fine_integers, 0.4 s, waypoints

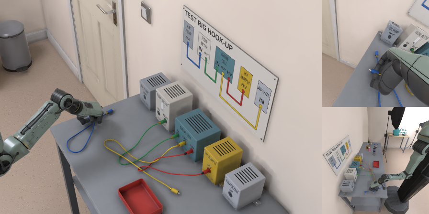R 511 113 7, 3 17 -99, 99 -17 0, 0, tips 22 42 128, 25 68 130, 8 52 80, -14 49 72. Base. Camera -99 -1202 1366, 45 59 -67, 80 -60 1
51134,11313,671,-23099,-19480,-1980,0,2191,4201,12779,2453,6831,12989,815,5247,8008,-1358,4920,7179,0,0,0

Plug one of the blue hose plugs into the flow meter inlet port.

52469,9910,6736,-24009,-18412,-2224,0,2491,6401,11579,2907,4772,11698,816,5346,7640,-1358,5056,6745,4,0,-1
